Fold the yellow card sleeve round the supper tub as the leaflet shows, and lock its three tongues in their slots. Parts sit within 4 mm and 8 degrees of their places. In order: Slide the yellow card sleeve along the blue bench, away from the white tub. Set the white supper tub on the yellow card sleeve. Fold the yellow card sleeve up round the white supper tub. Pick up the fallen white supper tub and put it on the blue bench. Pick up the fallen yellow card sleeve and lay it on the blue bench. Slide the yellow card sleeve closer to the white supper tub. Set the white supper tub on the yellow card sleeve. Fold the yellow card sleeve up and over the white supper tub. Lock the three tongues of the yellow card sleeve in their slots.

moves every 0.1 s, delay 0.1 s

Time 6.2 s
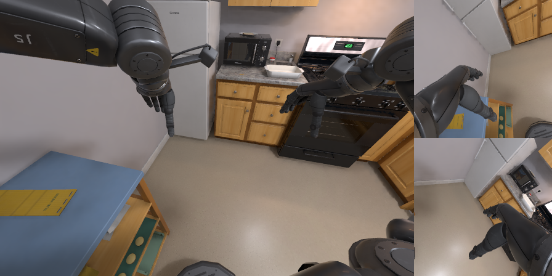C542 R565562336500600500471500596096t515488623i521606624m504606625r487607622l472604602e626562284 L474560333500600500529500404096t515512623i521394624m504394625r487393622l472396602e422492259 E484540

E660511
E653511
E637510
E613508
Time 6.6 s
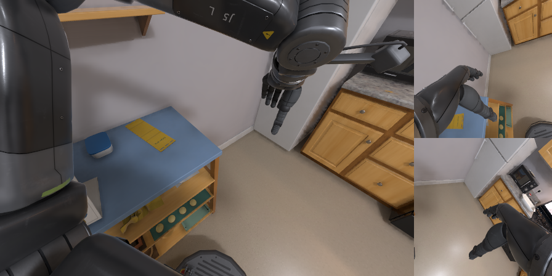C545 R621561265500600500543500590096t515488623i521606624m504606625r487607622l472604602e631561185 L552559324500600500457500410096t515512623i521394624m504394625r487393622l472396602e464491304 E526543

E582506
E548503
hold
hold
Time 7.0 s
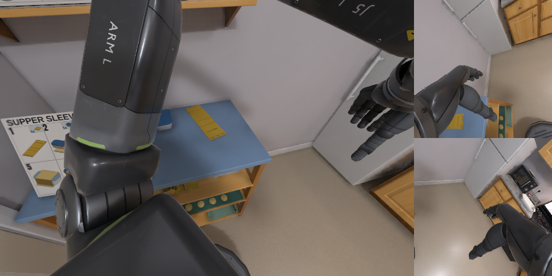C546 R626561223500600500571500570096t515488623i521606624m504606625r487607622l472604602e609561144 L582559302500600500429500430096t515512623i521394624m504394625r487393622l472396602e492490313 E546545

hold
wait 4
Lt500504499i500495498m500498499
Lt498512494i500491495m500491495r500495497l500498498
Lt501519489i500480487m500483489r500487492l499491494
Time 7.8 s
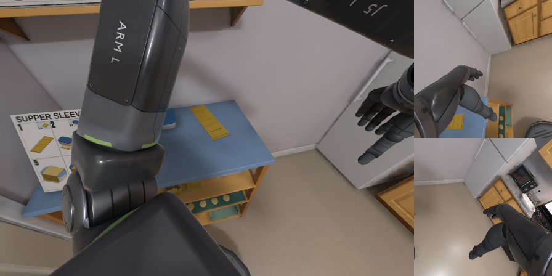C546 R626561221500600500572500569096t515488623i521606624m504606625r487607622l472604602e607561142 L583559300500600500428500431096t515513623i521393624m504393625r487393622l472396602e493490313 E547545

Lt502519487i500480485m500481487r500483489l499487490
Lt500513488m500488490r500483487l497481483
Lt502507493i500493492m500491492l498486486
Lt499503497r500493494
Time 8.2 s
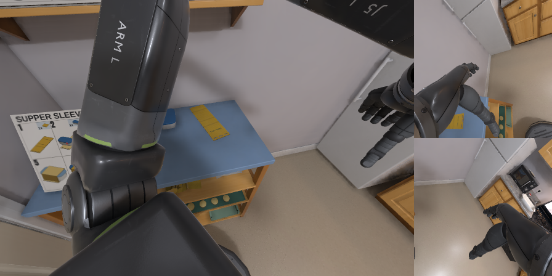C546 R626561221500600500572500569096t515488623i521606624m504606625r487607622l472604602e607561142 L583559300500600500428500431096t516532611i521375612m504376614r487379613l471386596e493490313 E547545

Lt500501499r500496497l500497496
L497501503500499500500t499497502i500503503m500503503r500503503l502504504
L490507513500496500500t500491507i500509508m500510509r500510508l502509510e497507513
L482514524500491500500t500490508i500505505m500504504r500505504l501503503e492510520
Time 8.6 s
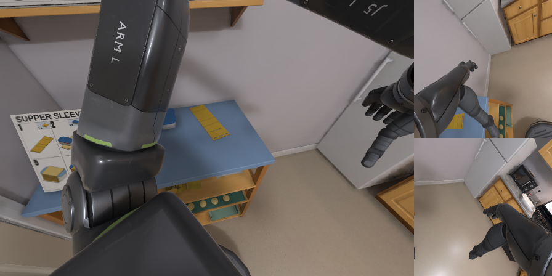C546 R626561221500600500572500569096t515488623i521606624m504606625r487607622l472604602e607561142 L582559300500600500428500431096t515536607i521371607m504370609r487370605l470377586e493490313 E547545

L475522535500488500500t500493505i500503502m500501500r500504503l500500501e487509521
L471525541500486500500t500503499i500502502m500503502r500502502l500501501e484505516
L469527543500485500500t500501500i500505504m500505504r500504504e482505515
L468526542500484500500t499500500m500504504r500504503e483509517
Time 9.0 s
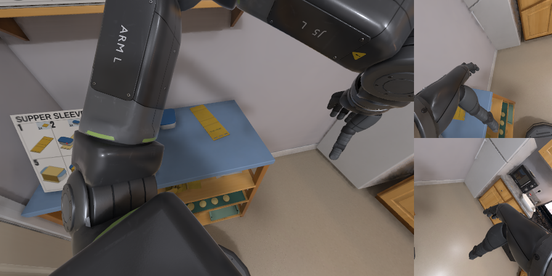C546 R626561221500600500572500569096t515488623i521606624m504606625r487607622l472604602e607561142 L574567312500600500438500421096t515527614i521377613m504376613r487377611l471382592e488494320 E547545

L468526542500484500500t500497502m500504503e483518526
L469527543500484500500t500496502i500502501e482526533
L469528544500484500500t500493503i500505502m500503501e481531535
L469527544500485501500t500482507i500511505m500506502e480536534
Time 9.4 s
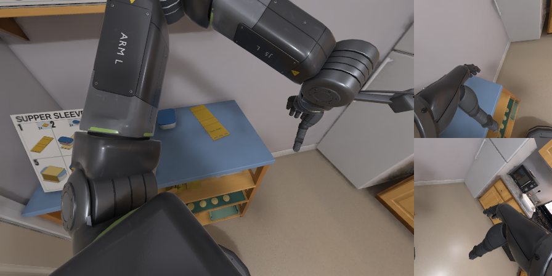C546 R626561221500600500572500569096t515488623i521606624m504606625r487607622l472604602e607561142 L562577328501600500457500410096t515526615i521382617m504381618r487381614l472384594e480500330 E547545

L469526543500485501500t500498501i500501501m500501500e478539533
L469527543500485500500t500504498i500496498m500498499e477537527
L468527543501484500500e476535523
L468527543501484500500t500505498e475538521
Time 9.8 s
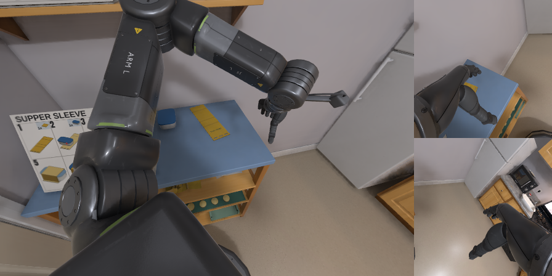C546 R626561221500600500572500569096t515488623i521606624m504606625r487607622l472604602e607561142 L550588344500600499476500403096t515519618i521386619m504384619r487381614l472384594e472514342 E547545

L469526543500484500500e475535517
L469527543500485500500e476530512
L468527543500485500500e477532510
L468527543500484500500m500500501e479529508
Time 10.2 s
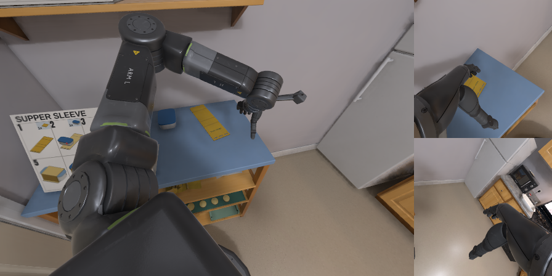C546 R626561221500600500572500569096t515488623i521606624m504606625r487607622l472604602e607561142 L538598361500600500497500400096t515524616i521383617m504382618r487381614l472384594e462527349 E547545

L469527542500484500500e481526506
L469527543501484500500e483525504
L469527542501485500500e485524503
L469527543500485500500
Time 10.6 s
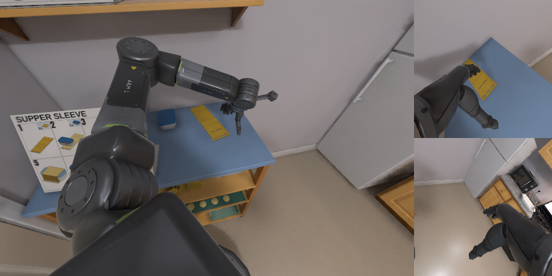C546 R626561221500600500572500569096t515488623i521606624m504606625r487607622l472604602e607561142 L526609377500600500518499402096t515524616i521382617m504382618r487381614l472384594e454538351 E547545

L469526542500485500500
L470526541500485500500
L474522535501487500500
L480516527501490500500
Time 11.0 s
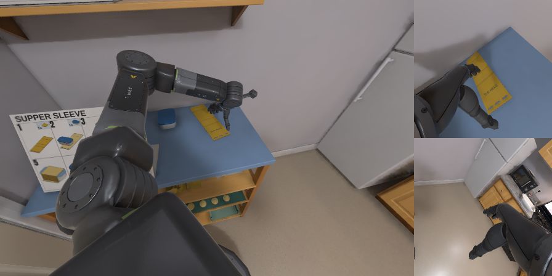C546 R626561220500600500572500569096t515488623i521606624m504606625r487607622l472604602e608561142 L514620393500600499537499407096t515524616i521382617m504382619r487381614l472384594e451545352 E547545

L489509515501494500500
L495503506
hold
hold
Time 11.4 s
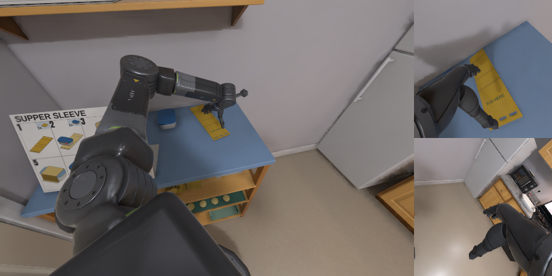C546 R626561220500600500572500569096t515488623i521606624m504606625r487607622l472604602e608561142 L509624401501600500546500411096t515524616i521382617m504382619r487381614l472384594e451548352 E547545

hold
hold
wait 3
L500511503
L499523506500500501500e507515502
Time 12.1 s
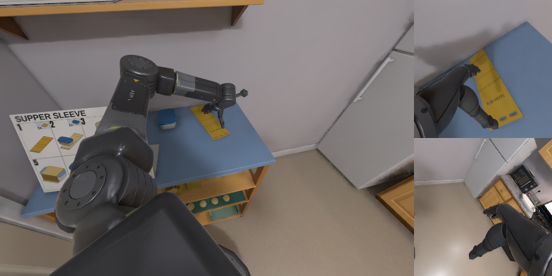C546 R626561220500600500572500569096t515488623i521606624m504606625r487607622l472604602e608561142 L509624401500600500546500411096t515524616i521382617m504382619r487381614l472384594e451547352 E547545

L498531506500499501500
L498528505
L499523503
L500517499
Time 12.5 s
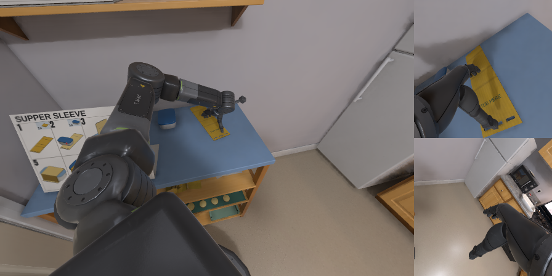C546 R626561221500600500572500569096t515488623i521606624m504606625r487607622l472604602e607561142 L508634403499600500547500412096t515524616i521382617m504382619r487381614l472384594e454553353 E547545

L505509488500501500500
L511503476500502500500
L515502466
L518501461499503500500m500504501
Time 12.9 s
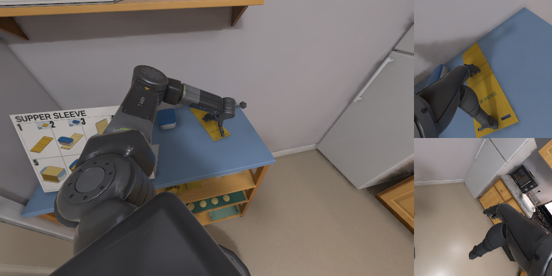C546 R626561221500600500572500569096t515488623i521606624m504606625r487607622l472604602e608561142 L509638401499600501546501411096t515524616i521382617m504379617r487381614l472384594e455555353 E547545

L519501459499503500500m500505501
L519501458499503500500
L519501458499503499500m500505501
L520501458499503499500e517499501
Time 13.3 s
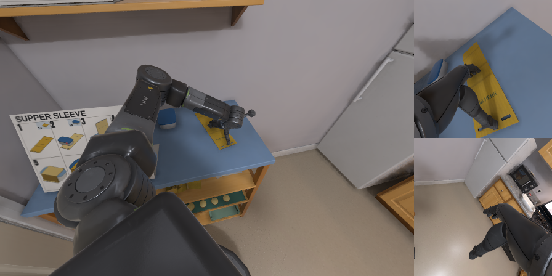C546 R626561221500600500572500569096t515488623i521606624m504606625r487607622l472604602e608561142 L517638385499600501543501410096t515524616i521382617m504380617r487381614l472384594e458555354 E547545

L519501458499503500500m500504502e522499500
Re499499499 L519501458499503500500e523499500
L519501458498503500500m501504502
L518502459499503500500
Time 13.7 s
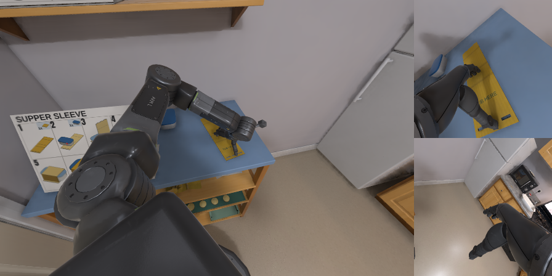C546 R626561221500600500572500569096t515488623i521606624m504606625r487607622l472604602e607561141 L525639369500600501539501408096t515524616i521382617m504382618r487381614l472384594e466555354 E547545

L517502463498503500500
L513502470m500505502
L508501481
L503501491499501500500
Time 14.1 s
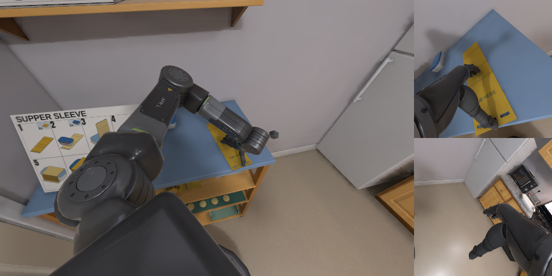C546 R626561221500600500572500569096t515488623i521606624m504606625r487607622l472604602e607561142 L531639356499600501536501407096t515524616i521382617m504380617r487381614l472384594e474556354 E547545

Lm500506502
Lm500506502
hold
L499497499t500499500
L500488499
